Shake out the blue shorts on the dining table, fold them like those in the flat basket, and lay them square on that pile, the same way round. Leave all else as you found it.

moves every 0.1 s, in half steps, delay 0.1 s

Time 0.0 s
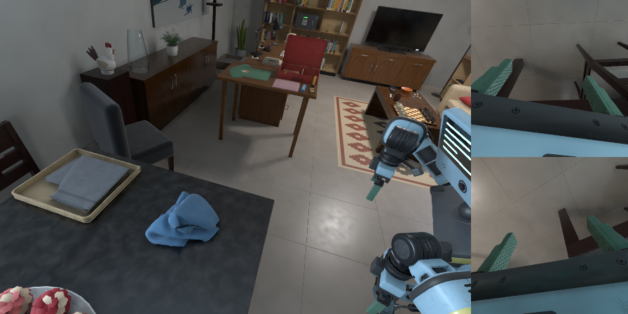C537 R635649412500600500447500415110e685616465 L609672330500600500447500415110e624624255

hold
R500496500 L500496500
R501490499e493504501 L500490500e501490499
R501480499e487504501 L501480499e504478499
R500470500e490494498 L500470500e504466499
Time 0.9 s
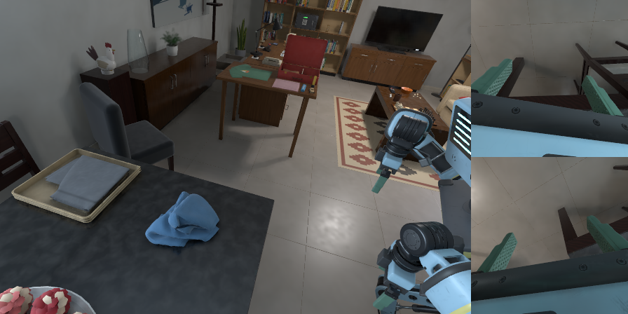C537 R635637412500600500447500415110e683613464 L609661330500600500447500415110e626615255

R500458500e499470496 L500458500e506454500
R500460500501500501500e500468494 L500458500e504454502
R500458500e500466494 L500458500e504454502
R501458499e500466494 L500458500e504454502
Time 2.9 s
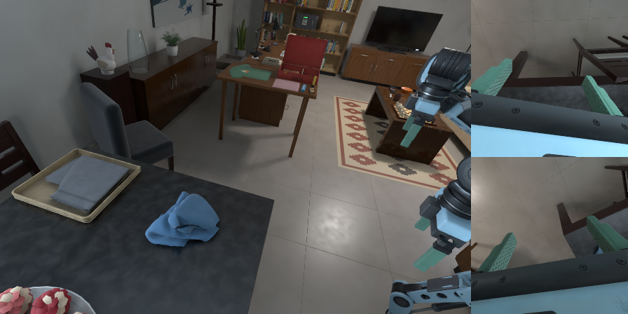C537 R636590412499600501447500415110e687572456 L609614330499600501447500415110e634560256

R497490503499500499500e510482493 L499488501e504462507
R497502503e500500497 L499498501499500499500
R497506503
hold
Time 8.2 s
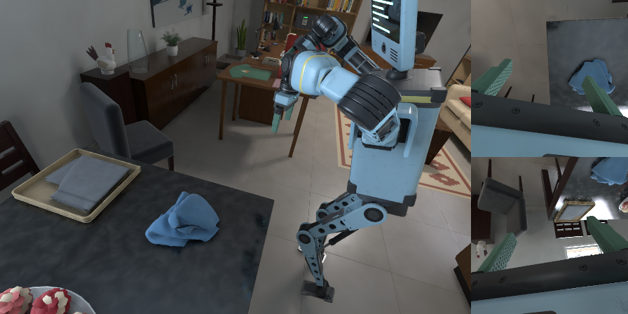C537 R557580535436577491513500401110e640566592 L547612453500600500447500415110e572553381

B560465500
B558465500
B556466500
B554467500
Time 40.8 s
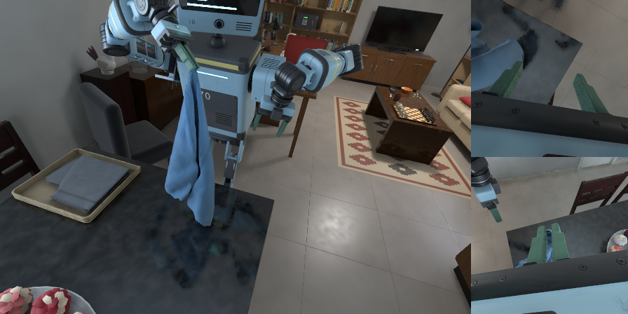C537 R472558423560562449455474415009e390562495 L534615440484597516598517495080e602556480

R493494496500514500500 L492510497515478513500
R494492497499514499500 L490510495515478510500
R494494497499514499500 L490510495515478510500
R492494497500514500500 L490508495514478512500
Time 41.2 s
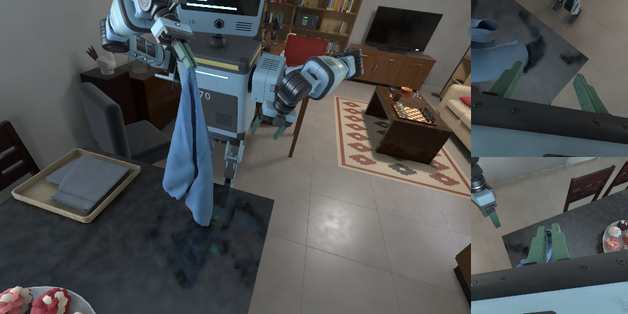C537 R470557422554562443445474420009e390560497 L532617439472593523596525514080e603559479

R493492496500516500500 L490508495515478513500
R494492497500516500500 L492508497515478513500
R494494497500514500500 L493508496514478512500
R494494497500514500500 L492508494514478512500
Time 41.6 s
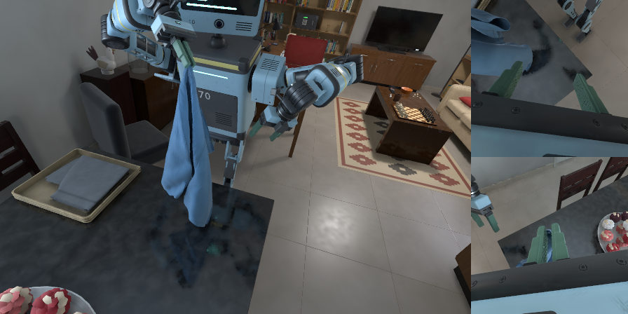C537 R469556421547562437436474427009e390557498 L530619438459587527589531533080e605564478

R493494496500514500500 L490508495514478512500
R492494497500514500500 L489510494514478512500
R493494498500514500500 L492508494515478513500
R493494498500514500500 L492508494515478513500
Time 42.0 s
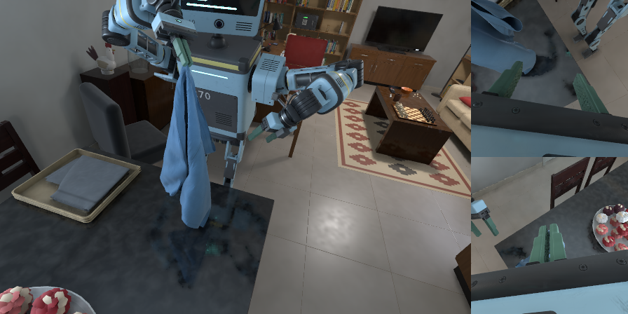C537 R467555420540562432429475435004e391554500 L527621437447580529579534551080e607568478

R494492497500516500500 L492508494514478512500
R493494496499516501500 L490508493514478512500
R492494497499514501490 L490508493514478512500
R492492497500514500500 L492508491514478512500
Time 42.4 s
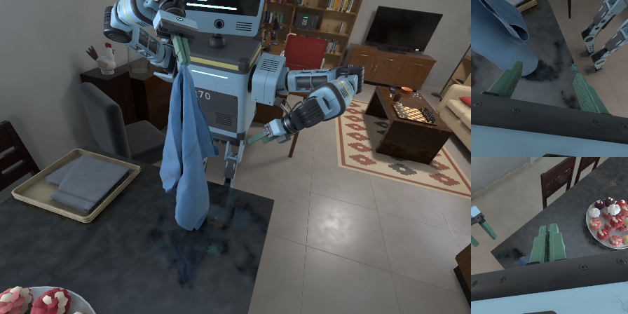C537 R466554419532562428422474443004e393551501 L525623436435571527565534567080e610573479

R492492497500516500500 L493508493515478513500
R493494498499516499500 L493508493515478513500
R494494497499514499500 L492506491514478512500
R494494497500514500500 L492506491514478512500
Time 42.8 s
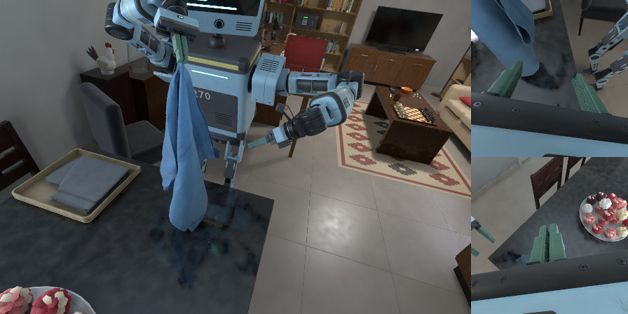C537 R464552418524562425416474453003e395548502 L524625434424561523549531581080e613578480

R492494497500516500500 L492508491514478512500
R493494498500516500500 L493508493514478512500
R493492498500514500500 L493508493515478513500
R493494498500514500500 L493508490515478513500
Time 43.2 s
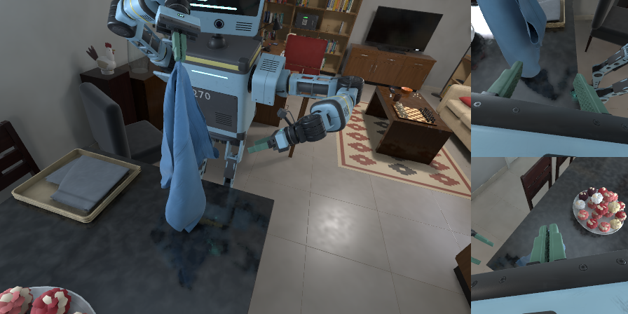C537 R463551418515562423411475462003e398546503 L522626432416552515532525591080e615584482

R493494498500516500500 L493508490515478510500
R493492498499516501500 L493508490515478510500
R493492498499516501500 L493508490514478512500
R493494498500516500500 L495508491514478512500
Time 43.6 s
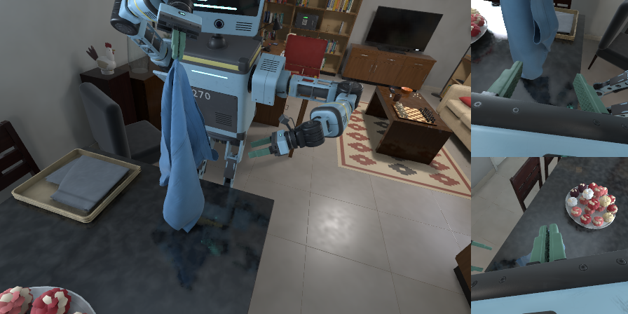C537 R461550417506562422407474473003e401544503 L520628430410543506514516598080e617590485

R490494498500514500500 L495508491515476513500
R493494498499514499500 L493508490515476513500
R493494498499516499500 L493508490514478512500
R493494498500514500500 L496508490512480510500
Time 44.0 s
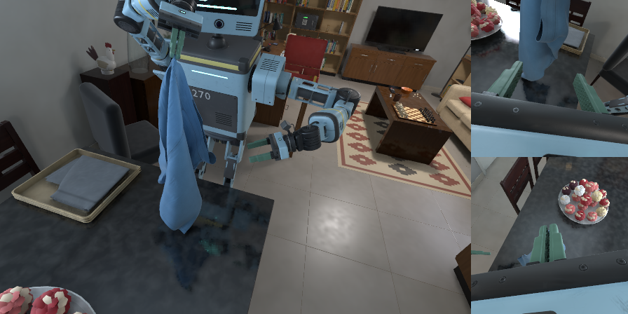C537 R459549416498562421405475483003e404542504 L518630428406534494496505600080e620599489

R496496498499508501500 L499504493508488506500
R499498501499504501500 L499500499503496503500
hold
hold
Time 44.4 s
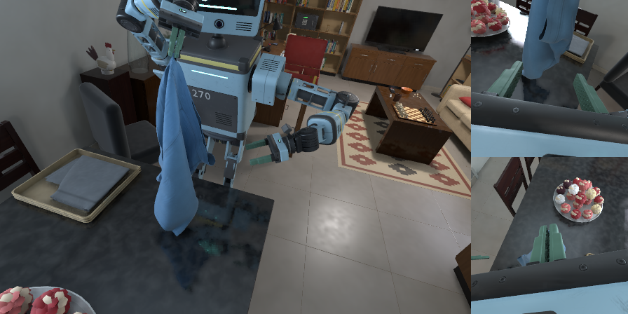C537 R458549416493562422404474489003e406541504 L518631426405531489488500599080e620604490

hold
hold
hold
hold
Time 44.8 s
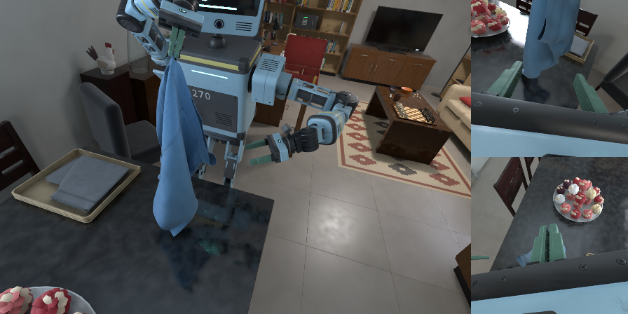C537 R458549416493562422404474489003e406541504 L518631426406531489488500599080e620604491

R500498500500500500500
hold
hold
hold
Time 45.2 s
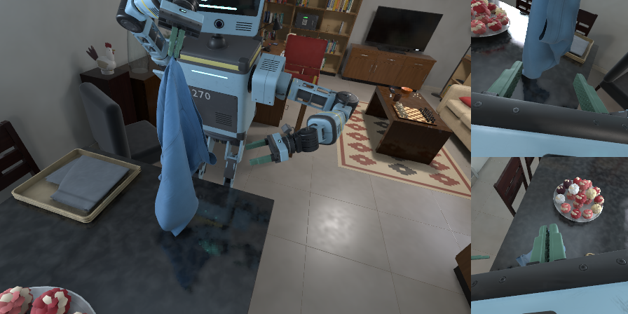C537 R458548416493562422404474488003e406541504 L518631426406531489488500599080e620604491

hold
hold
hold
hold
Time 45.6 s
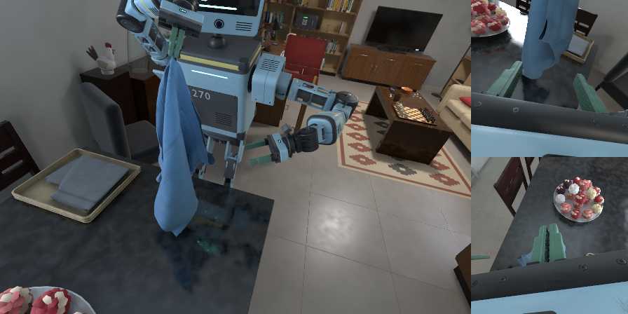C537 R458549416493562422404474488003e406541504 L518631426406531489488500599080e620604491

hold
hold
hold
hold
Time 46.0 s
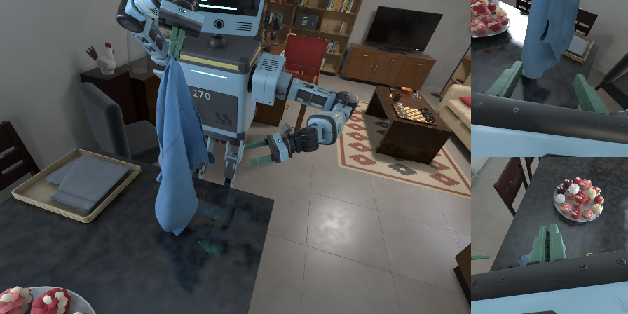C537 R458549416493562422404474488003e406541504 L518631426406531489488500599080e620604491

hold
hold
hold
hold
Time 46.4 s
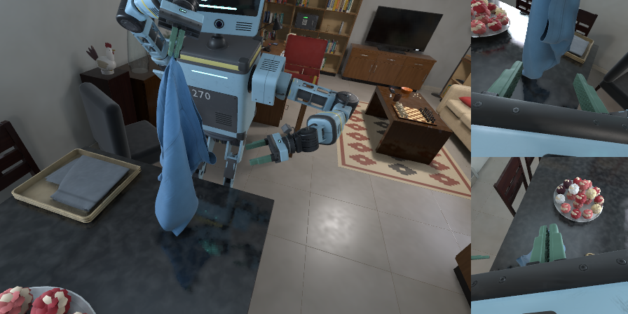C537 R458549416493562422404474488003e406541504 L518631426406531489488500599080e620604491

hold
hold
hold
hold
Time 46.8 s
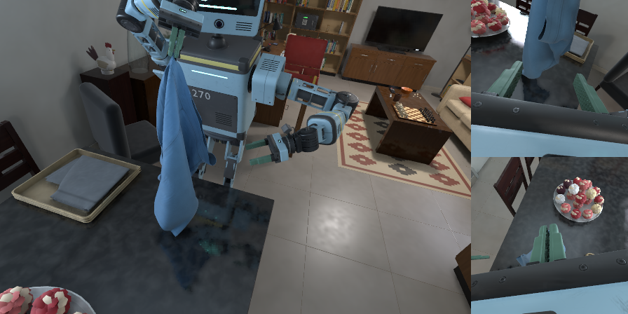C537 R458548416493562422404474488003e406541504 L518631426406531489488500599080e620604491

hold
hold
hold
hold
hold
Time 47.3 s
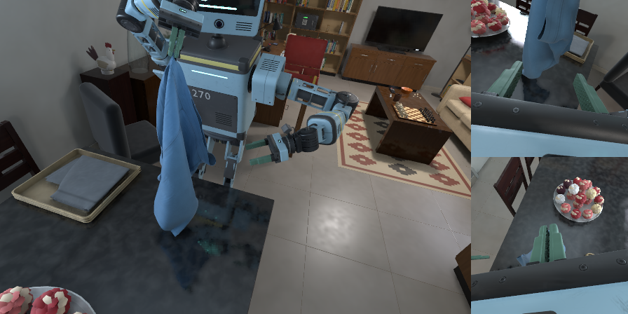C537 R458548416493562422404474488003e406541504 L518631426406531489488500599080e620604491

hold
hold
hold
hold
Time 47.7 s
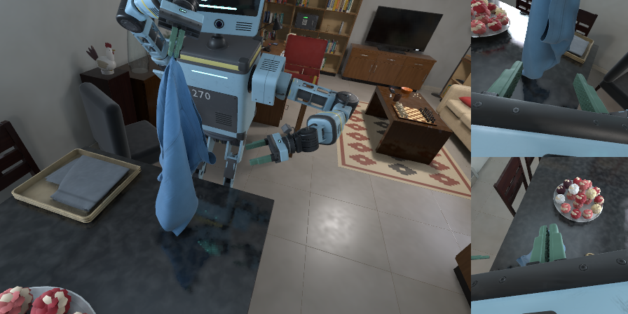C537 R458549416493562422404474488003e406541504 L518631426406531489488500599080e620604491

hold
hold
hold
hold
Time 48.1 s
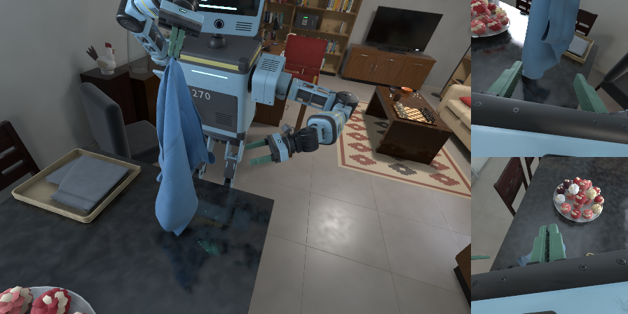C537 R458549416493562422404474488003e406541504 L518631426406531489488500599080e620604491

hold
hold
hold
hold
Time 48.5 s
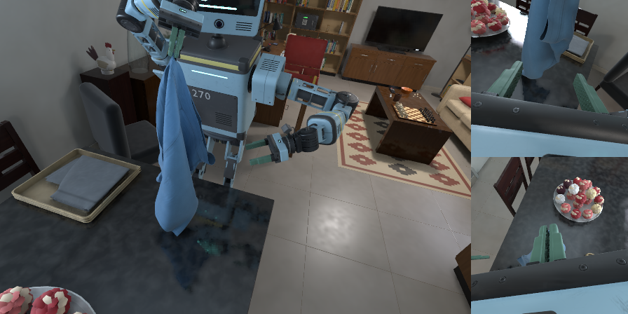C537 R458549416493562422404474488003e406541504 L518631426406531489488500599080e620604491

hold
hold
hold
hold
hold
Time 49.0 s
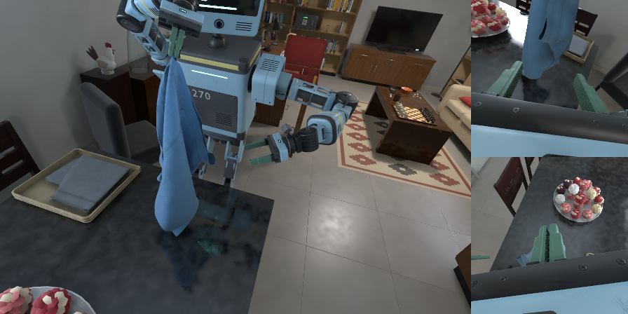C537 R458549416493562422404474488003e406541504 L518631426406531489488500599080e620604491

hold
hold
hold
hold
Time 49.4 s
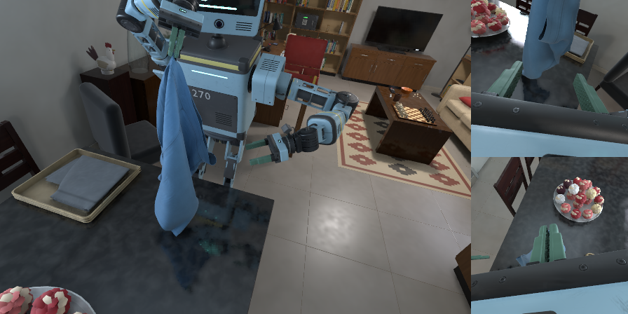C537 R458549416493562422404474488003e406541504 L518631426406531489488500599080e620604491

L496500498501508501490e492454477
L490502493500514503500e479410454
Re501496504 L485502487500514503500e471418448
L481500485501516504500e464442444
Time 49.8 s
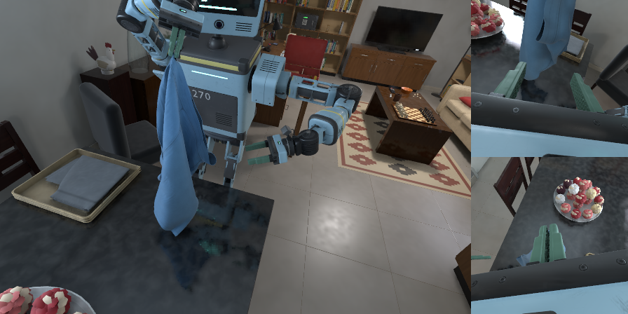C537 R459549416493562422404474488003e406541504 L517631425405530495495500600070e618594486

L479500487501524507500
L476502484503528509500
L475498482501528510500
L476502484503526509500
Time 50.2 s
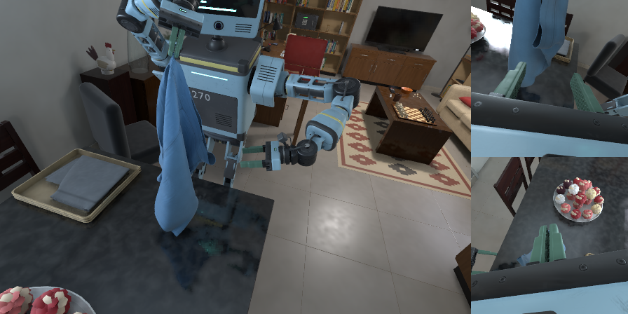C537 R459548416493562422404474488003e407541504 L512631422404525513513498599070e608584472

L476502484503528509500
L476502484501528507500
L478502482501526507500
L478502482503526509500
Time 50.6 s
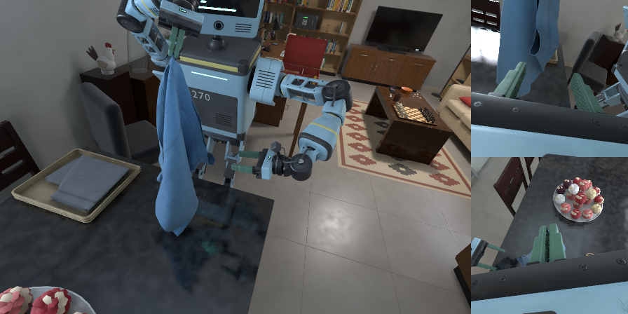C537 R458548416493562422404474488003e407541504 L507632418408519533533498594070e595583458

L479504484503528509500
L479502484501528507500
L481502482501528507500
L476502489503522506494
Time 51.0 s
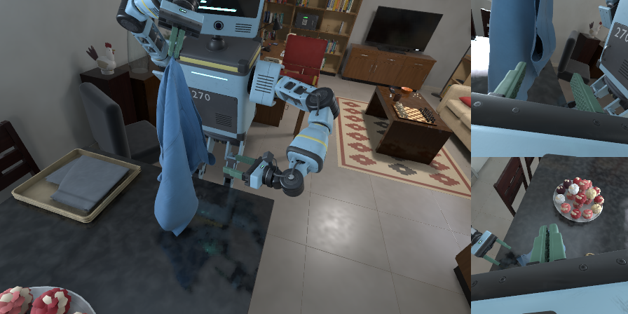C537 R458548416493562422404474488003e407541504 L503632414416513552553500585070e580587447

L467504506
L463504519
L461504523
L461506523
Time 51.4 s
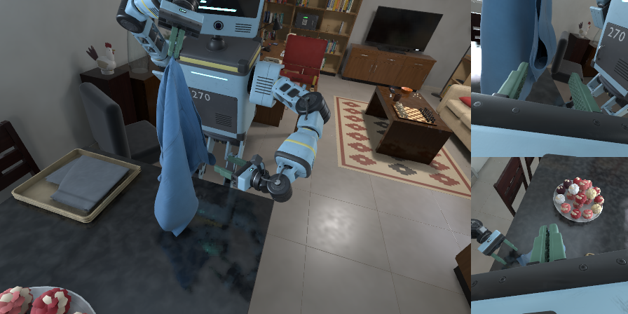C537 R459548416493562422404474488003e407541504 L495633415420511558559500581064e571590443

L460506521
L461504520
L461504520
L470504517
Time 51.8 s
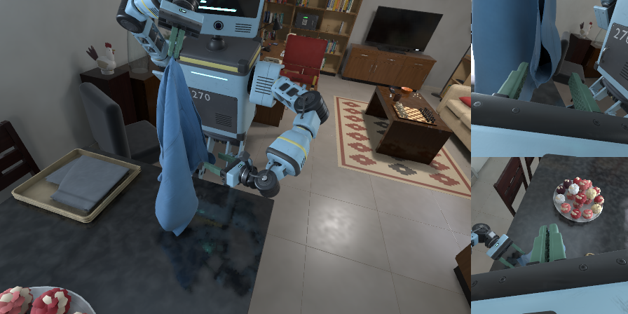C537 R458549416493562422404474488003e407541504 L487634420419511558559500581064e569589443

L484502509
hold
hold
hold
L500500500500500500486
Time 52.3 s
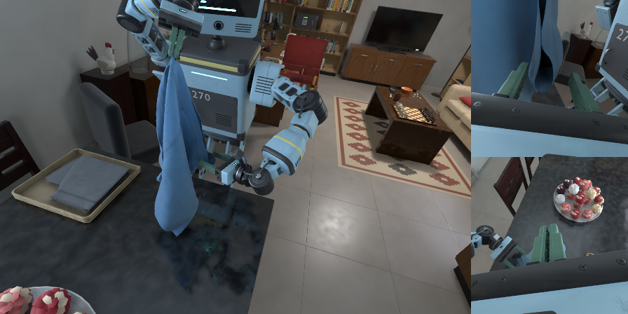C537 R459549416493562422404474488003e407541504 L484635422419511558559500581064e568589442

hold
hold
hold
L501500501500500500486
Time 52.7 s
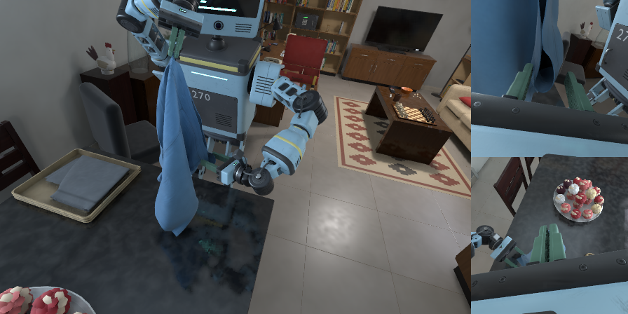C537 R458548416493562422404474488003e407541504 L483635422419511558559500581050e568589442

hold
L501500499
hold
hold
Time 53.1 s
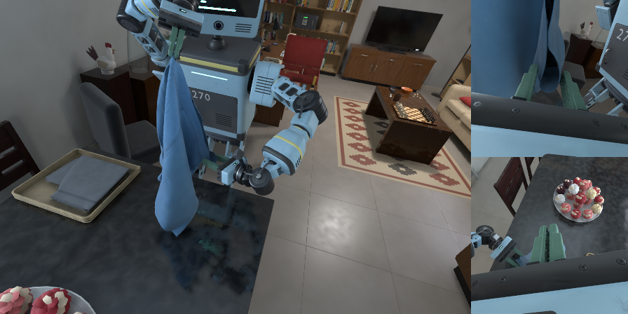C537 R458548416493562422404474488003e407541504 L484635422419511558559500581036e568589442

L499500501500502500490
L499500501500500500490
L500500500500500500496
hold
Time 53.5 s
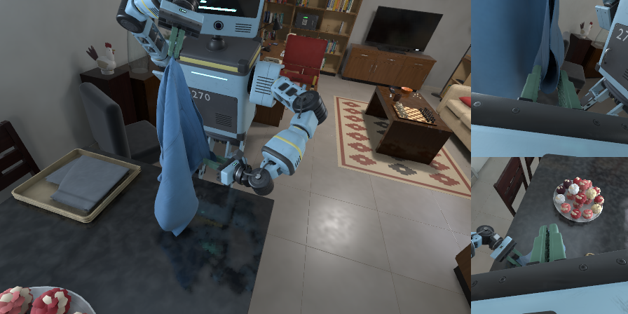C537 R458549416493562422404474488003e407541504 L483635422420511558559500581025e568589442

hold
hold
L500500500500500500490
L500500500500500500490
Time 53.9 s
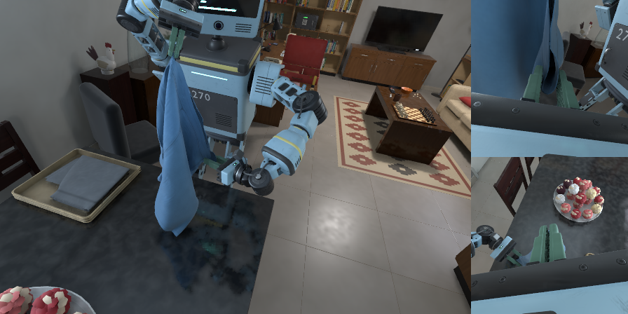C537 R458549416493562422404474488003e407541504 L484635422420511559559500581015e568589442

L501500501500500500494
L501500501500500500494
L500500500
hold
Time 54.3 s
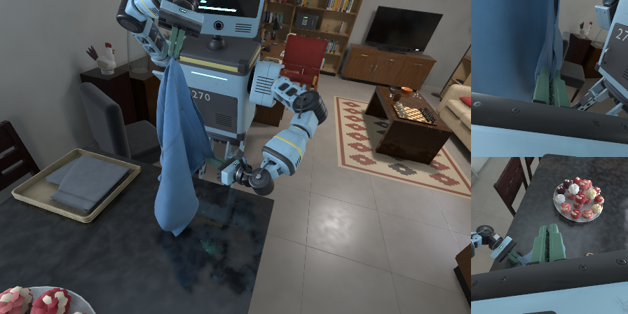C537 R458549416493562422404474488003e407541504 L484635422420511559559500581004e568589442

hold
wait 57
R488502508503490503500 L509478497493496496500
R475504515505482506500 L517456495486492488500
R467504520507478507500 L521446494483490485500
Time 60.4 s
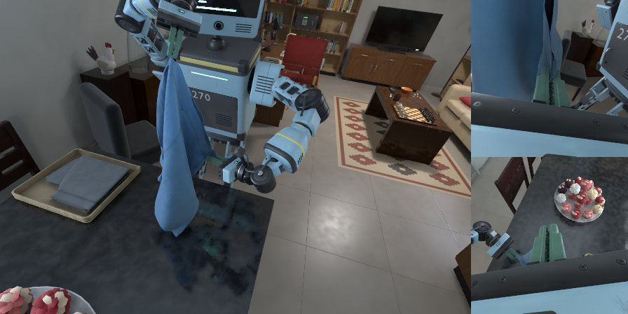C537 R457549417496563422405473483003e405542504 L485631421419515556557501582004e569587443

R468506519507478507500 L520448495485492487500
R470508517507478507500e454508513 L520450492485492487500
R471508516507478507500e457508513 L522450491485492487500
R470506517507478507500 L522448491485492487500
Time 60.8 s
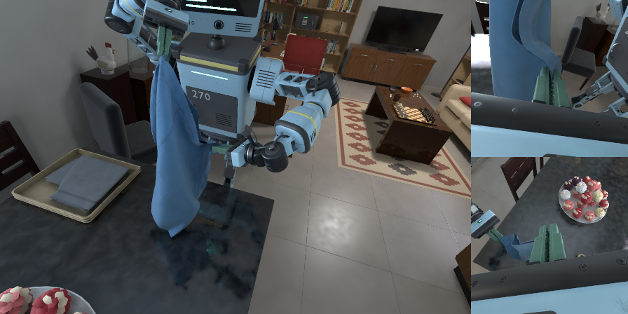C537 R450550421505567426411469466003e394544506 L490620420418530548552505585004e576575449

R468510516508478506500 L521454494486492485500
R470506517507476507500 L523448492483490485500
R471504519507476507500 L523446492485490487500
R471506519507478507500 L523448492485492487500
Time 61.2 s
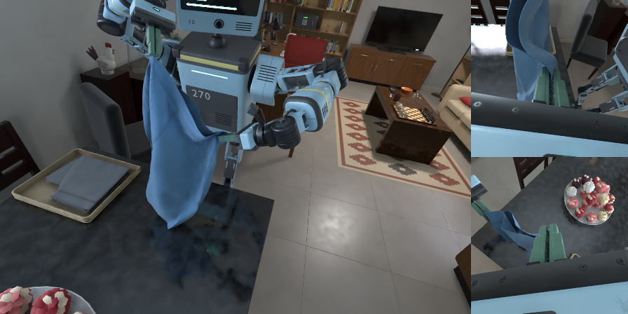C537 R443552425514571431420467450003e386547508 L495609418418544538547510588004e582564456

R471508519507478507500 L523450492485492487500
R477512516504480507500 L517454492483490485500
R484516512503482509500 L516458493483490485500
R487520512501482510500 L514460495483490485500
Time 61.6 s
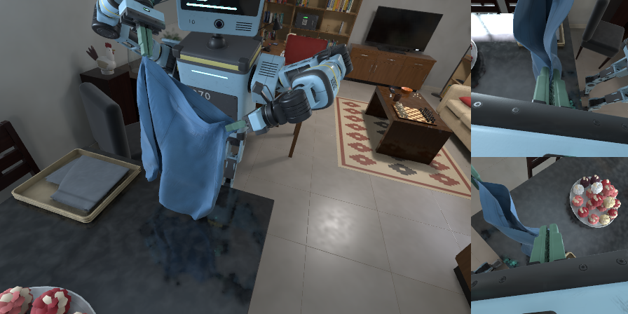C537 R438555429520575437431465437003e379550510 L499598416422556526542516589004e585555464

R490520512503482509500 L514460495482488484500
R490520512503482509500 L514458495481488485500
R488520514503482509500 L514458495482490487500
R488520514501482507500 L516462493483490485500e503476530
